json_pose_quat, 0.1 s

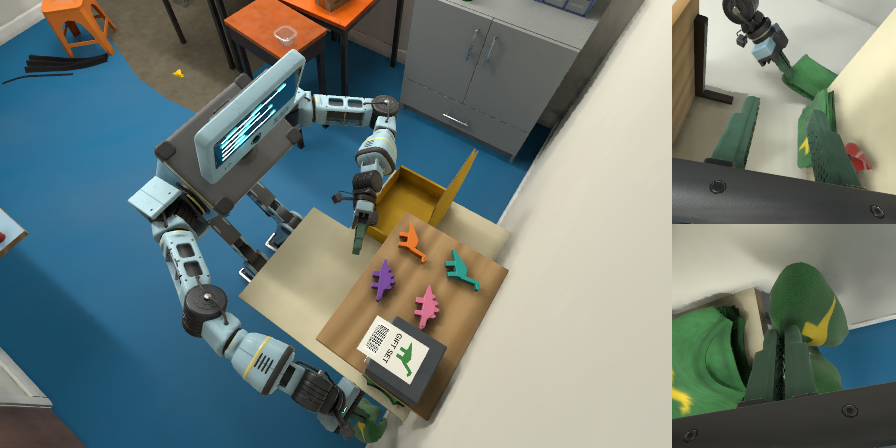R 819 -341 861, 59 15 -79, 0 -98 -18, 4. L 562 -4 950, 44 -89 -11, -15 4 -99, 40. Base. Camera 801 -372 1936, -30 35 -89, 80 60 -3
{"right": {"position": [0.819, -0.341, 0.861], "rotation": [0.087, -0.947, 0.031, -0.309], "gripper": 0.004}, "left": {"position": [0.562, -0.004, 0.950], "rotation": [0.115, -0.212, 0.713, -0.658], "gripper": 0.040}, "base": [0.000, 0.000, 0.000]}

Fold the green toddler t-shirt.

{"right": {"position": [0.818, -0.335, 0.859], "rotation": [0.108, -0.944, 0.037, -0.309], "gripper": 0.000}}
